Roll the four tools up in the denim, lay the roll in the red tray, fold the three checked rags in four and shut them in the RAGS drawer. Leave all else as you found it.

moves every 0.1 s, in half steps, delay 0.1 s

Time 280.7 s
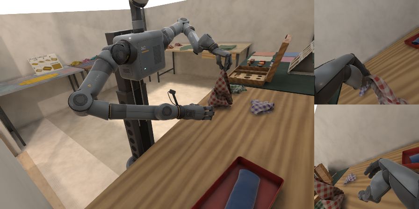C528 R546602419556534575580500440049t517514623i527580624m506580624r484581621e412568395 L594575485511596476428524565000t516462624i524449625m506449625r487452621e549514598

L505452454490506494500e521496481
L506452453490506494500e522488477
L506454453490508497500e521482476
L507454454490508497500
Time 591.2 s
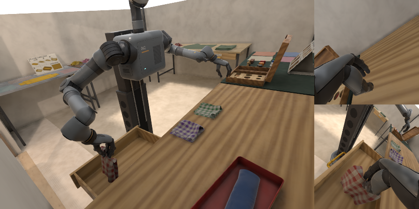C528 R422631385492599491563512577000t517541622i524557624m506557624r487552621e376567445 L615604536518598490413521545028t517475624i526431625m506431625r485431621e516555609

hold
hold
hold
hold
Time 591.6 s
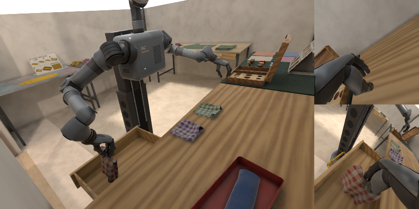C528 R422631385492599491563512577000t517541622i524557624m506557624r487552621e376567445 L615604536518598490413521545028t517475624i526431625m506431625r485431621e516555609

hold
hold
hold
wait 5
R499514502
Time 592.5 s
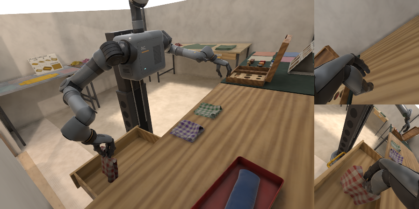C528 R422631385492599491563512577000t517541622i524557624m506557624r487552621e376567445 L615604536518598490413521545028t517475624i526431625m506431625r485431621e516555609

R499526502
R497536503
R502538507
R511532515496500502500
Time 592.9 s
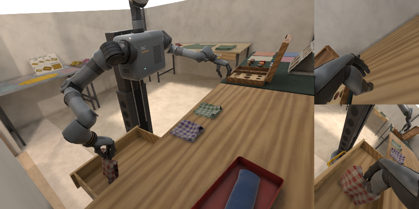C528 R422636386492599491563512577000t517541622i524557624m506557624r487552621e376568445 L615604536518598490413521545028t517475624i526431625m506431625r485431621e516555609

R522524527495500503500
R527518536495500503500
R530518539493500505500
R530518539493500505500
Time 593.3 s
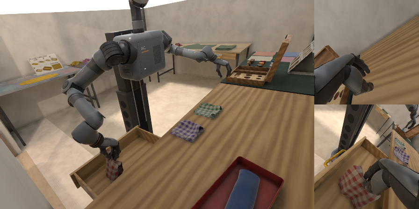C528 R426641390490599488562515577000t517541622i524557624m506557624r487552621e377570449 L615604536518598490413521545028t517475624i526431625m506431625r485431621e516555609

R530520536493500505500
R528522534493500505500
R527522533493500505500
R527522533493500505500
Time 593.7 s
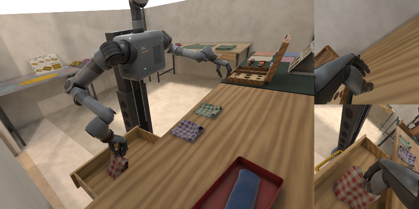C528 R431645397487598484562521576000t517541622i524557624m506557624r487552621e377570453 L615604536518598490413521545028t517475624i526431625m506431625r485431621e516555609

R527524533492500506500
R527526533492500506500
R527526530492500506500
R525530529492500506500
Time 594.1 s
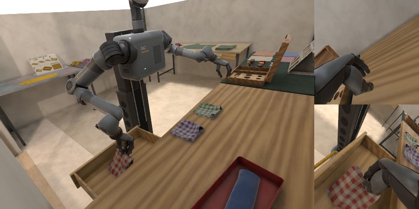C528 R438650405482596478560529574000t517541622i524557624m506557624r487552621e377571456 L615604536518598490413521545028t517475624i526431625m506431625r485431621e516555609

R524532531492500506500e513516516
R524530531492500506500m500493497
R524530531493500505500
R525530532493500505500
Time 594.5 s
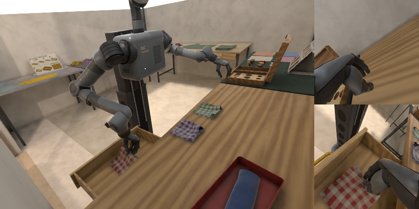C528 R443656412477593472559536572000t517541622i524557624m506557624r487552621e380574458 L615604536518598490413521545028t517475624i526431625m506431625r485431621e515555609

R527530530493500505500
R524530528495500503500
R521532525
R516528521501500498500
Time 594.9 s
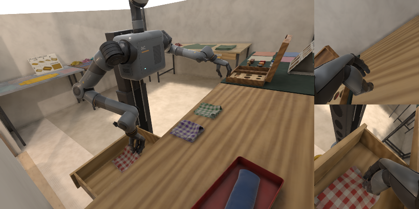C528 R448661417474591468557541571000t517541622i524557624m506557624r487552621e383578460 L615604536518598490413521545028t517475624i526431625m506431625r485431621e515555609

R511522515503500497500
hold
hold
R500502500
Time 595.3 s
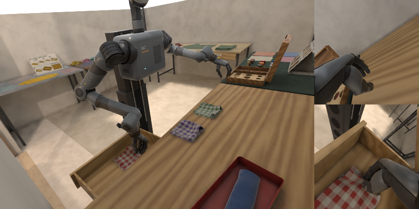C528 R451667421474591468558541571000t517541622i524557624m506557624r487552621e384580461 L615604536518598490413521545028t517475624i526431625m506431625r485431621e515555609

hold
R502502501503500500500
R505502507507500495500
R509504511509500492500
R511504515511500491500e503504505
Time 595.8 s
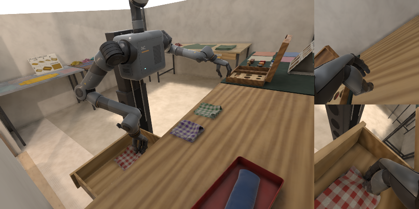C528 R451667421475592470558539571000t517541622i524557624m506557624r487552621e384580461 L615604536518598490413521545028t517475624i526431625m506431625r485431621e515555609

R513502516511500491500
R513502516512500492500
R512502513512500492500
R508502506508500494500
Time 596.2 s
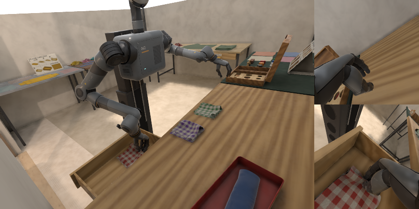C528 R454667425482596478561528574000t517541622i524557624m506557624r487552621e385580461 L615604536518598490413521545028t517475624i526431625m506431625r485431621e516555609

R503502503
hold
hold
Rt502515494i499490496m500495498r500501500
Rt501502498i500500498m500503499r499509501
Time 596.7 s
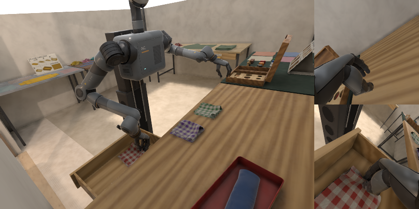C528 R456667427485597482561524575000t517541622i524557624m506557624r487552621e385580461 L615604536518598490413521545028t517475624i526431625m506431625r485431621e516555609

R502502501501500498500t500486501i501511500m500512500r498517501
Rt500481502i501514501m500514500r499514500
R500502503503500497500t500480502i501513501m500512500r499509499
R500500503t500490501i501506500m500505500r499506499
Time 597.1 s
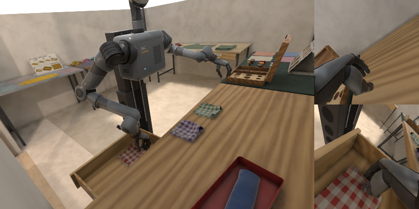C528 R456667427485597482562523575019t517531623i525566624m506567624r486566622e385580461 L615604536518598490413521545028t517475624i526431625m506431625r485431621e516555609

R502500501503500500500t500497500
R502500501503500500500
R502502501503500497500
R502502501
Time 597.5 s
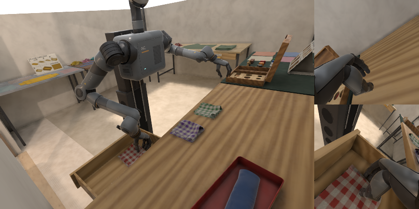C528 R456667427486598484562521576035t517521624i526572624m506572624r485572621e385580460 L615604536518598490413521545028t517475624i526431625m506431625r485431621e516555609

R502500501501500498500
hold
R500502500
hold
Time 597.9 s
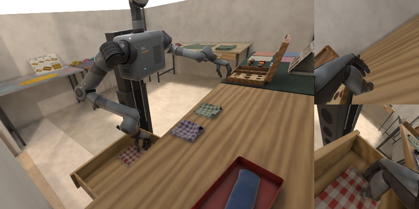C528 R456666428488598485562519576034t517521623i526572624m506572624r485572621e385580460 L615604536518598490413521545028t517475624i526431625m506431625r485431621e516555609

hold
R500494500t500501500i500499500m500499500r500499500
R498484499501500498500t500505500
R497470497t500501500
R497462495504500498500
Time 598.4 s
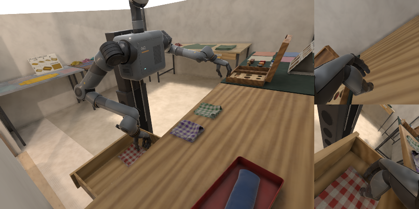C528 R456664427489598486562518576031t517524623i526571624m506571624r485571621e384579460 L615604536518598490413521545028t517475624i526431625m506431625r485431621e516555609

R496456492504500498500
R495454490504500498500e490486502
R495450488505500497500e490486502
R496448483504500495500e490488497
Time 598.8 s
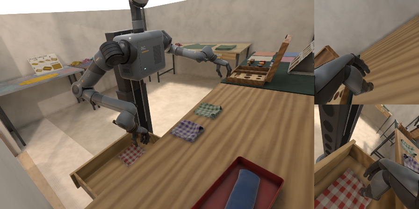C528 R455653426490599488563515576032t517523623i526571624m506571624r485571621e381576460 L615604536518598490413521545028t517475624i526431625m506431625r485431621e516555609

R500442472507500495500e494496485
R508436460507502495500
R520440451507502495500
R532452453507502495500
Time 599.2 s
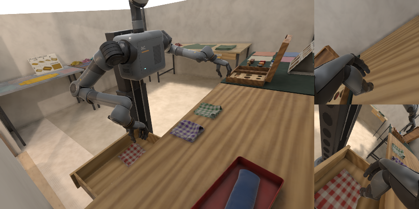C528 R456640419494600492564510577032t517523623i526571624m506571624r485571621e380575458 L615604536518598490413521545028t517475624i526431625m506431625r485431621e516555609

R548466462505504497500
R564476473
R584482484500504500500
R599484494501504498500e559546442
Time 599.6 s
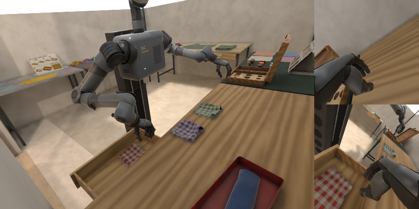C528 R468632412496600496565506575032t517523623i526571624m506571624r485571621e385581447 L615604536518598490413521545028t517475624i526431625m506431625r485431621e516555609

R608486502501504498500e569548446
R610490509501504498500e574542450
R604492517500504497500e570534460
R594494525500504497500e567530470
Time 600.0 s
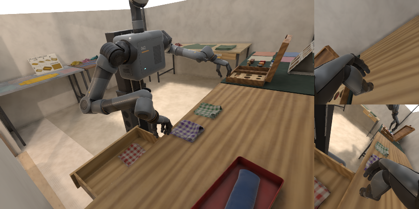C528 R491630413496600497568505574032t517523623i526571624m506571624r485571621e400590434 L615604536518598490413521545028t517475624i526431625m506431625r485431621e515555609

R591496535500504497500e566528477
R590496545500504500500e568526484
R591496553500504500500e570524491
R589498556500504497500e571522497
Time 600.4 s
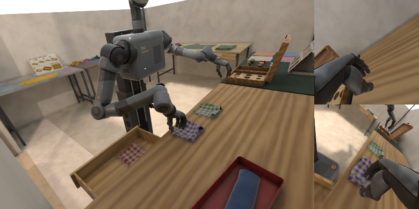C528 R511628421495600497570506571032t517523623i526571624m506571624r485571621e415597429 L615604536518598490413521545028t517475624i526431625m506431625r485431621e516555609

R583498557500504497500e567520501
R573500556501504498500e561514505
R558504549501504498500e550510508
R546508539e538508511
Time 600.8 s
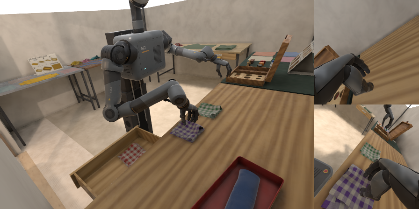C528 R529628433496600497572505570032t517523623i526571624m506571624r485571621e430601428 L615604536518598490413521545028t517475624i526431625m506431625r485431621e516555609

R537516534501502498500
R529524527
R520526520501502498500
R512520513500502497500
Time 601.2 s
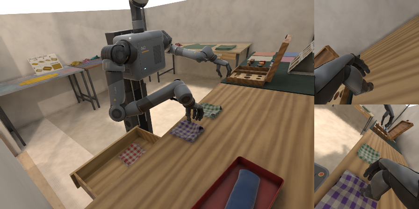C528 R536631440496600497573505568032t517523623i526571624m506571624r485571621e437602430 L615604536518598490413521545028t517475624i526431625m506431625r485431621e516555609

R505512507
hold
hold
hold
R500508500
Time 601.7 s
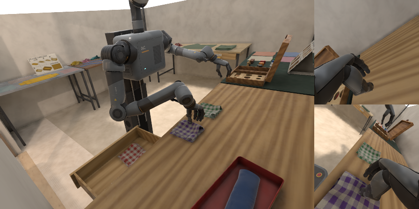C528 R537633441497600497573504568032t517523623i526571624m506571624r485571621e437602432 L615604536518598490413521545028t517475624i526431625m506431625r485431621e516555609

R500516500
R502522501
R502526501501500498500
R502524501
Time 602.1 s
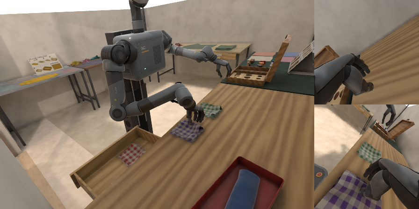C528 R537636441497600497573504568032t517523623i526571624m506571624r485571621e437603432 L615604536518598490413521545028t517475624i526431625m506431625r485431621e516555609

R500522500
R501518498
R500514500
R500510500
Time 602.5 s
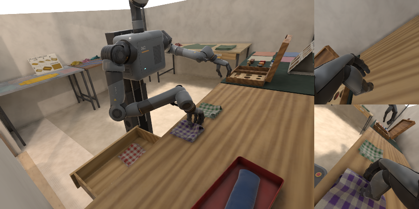C528 R538640441498600498573503568032t517523623i526571624m506571624r485571621e436603432 L615604536518598490413521545028t517475624i526431625m506431625r485431621e516555609

R500508500
hold
hold
R498506499t500501500i500499500m500498500r500499500
